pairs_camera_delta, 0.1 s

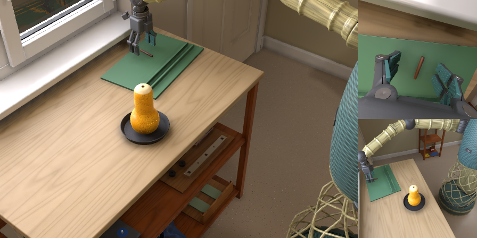R -152 -304 2031, -1 74 67, 65 -50 56, 84. Camera 1195, 0 -74 -67

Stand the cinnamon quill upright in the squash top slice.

position x=-2 y=-1 z=+7 rotation rx=+0.4 ry=+0.9 rz=+0.4
